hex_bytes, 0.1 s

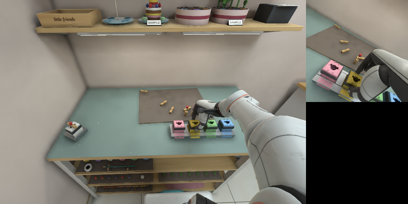R 231 545 449, -14 99 0, -2 0 100, 28, tips 22 32 177, 21 99 178, 9 64 89, -14 61 79, -31 60 72. Base. Camera 621, 0 66 75, 100 0 0

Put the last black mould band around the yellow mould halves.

7FE7FE817800800800E70800800800800800800800800800800800800800800800800800800
